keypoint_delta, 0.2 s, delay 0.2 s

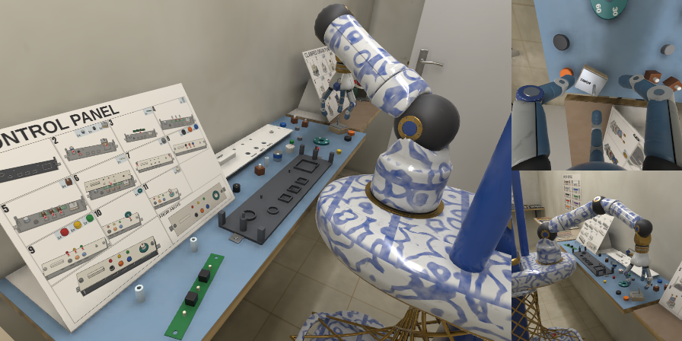R 320 354 1135, 1 100 0, -57 0 82, 74, tips 0 -45 147, 39 22 147, -39 22 147. Base. Camera 433, 2 48 88, 100 -3 0

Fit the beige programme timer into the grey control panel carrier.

R514507501504500497496501502t500500500i500500500m500501500 B500500500
